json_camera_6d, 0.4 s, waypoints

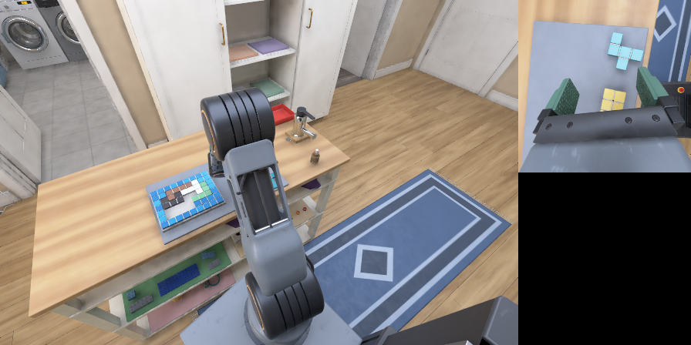R -30 0 847, 46 14 88, 73 51 -46, 93. Base. Camera 1514, 0 -67 -74
{"arm": {"position": [-0.030, 0.000, 0.847], "rotation": [0.510, -0.850, -0.132, 0.730, 0.509, -0.457], "gripper": 0.093}, "base": [0.000, 0.000, 0.000]}

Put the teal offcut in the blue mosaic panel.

{"arm": {"position": [0.055, -0.009, 0.869], "rotation": [0.677, -0.683, -0.276, 0.422, 0.667, -0.615], "gripper": 0.093}, "base": [0.000, 0.000, 0.000]}
